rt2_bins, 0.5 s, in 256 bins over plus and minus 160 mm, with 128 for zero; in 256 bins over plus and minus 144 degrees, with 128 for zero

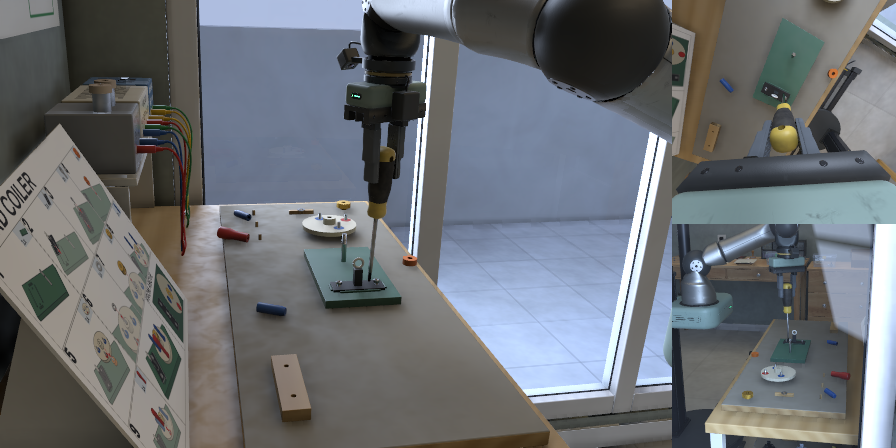R 454 -288 206, 0 0 -100, -86 -50 0, 32. Base. Camera 702 558 429, -20 -92 -32, -98 20 3

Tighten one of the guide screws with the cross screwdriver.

0 128 128 128 128 128 111 203 128 128 128
